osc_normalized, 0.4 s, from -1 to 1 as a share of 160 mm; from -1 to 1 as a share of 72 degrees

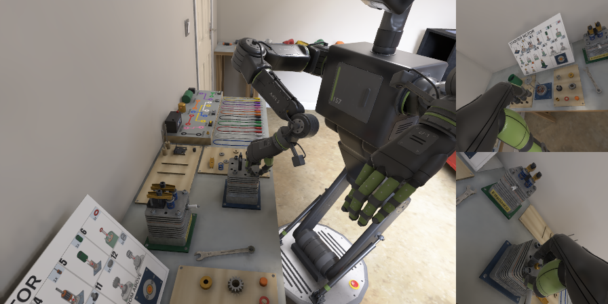R 407 -18 131, -11 -23 -97, 88 -48 2, 5, tips 15 33 124, 16 62 125, 7 45 63, -10 42 56, -22 41 51. L 405 345 339, 0 0 -100, -100 0 0, 96, tips 15 12 123, 21 -106 124, 4 -106 125, -13 -107 122, -28 -104 102. Base. Camera 780 530 652, -36 -74 -56, -90 43 2

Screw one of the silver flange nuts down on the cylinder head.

[-0.007, -0.008, 0.002, -0.003, 0.001, 0.652, 0.87, 0.000, -0.007, 0.000, 0.000, 0.000, 0.000, 0.000, 0.000, 0.010, 0.001, -0.002, 0.009, 0.000, 0.000, 0.000, -0.001, -0.002, 0.001, 0.000, 0.000, 0.000, -1.00, 0.000, 0.000, 0.000, 0.000, 0.000, 0.000, 0.000, 0.000, 0.000, 0.000, 0.000, 0.000, 0.000, 0.000, 0.000, 0.000, 0.000, 0.000]
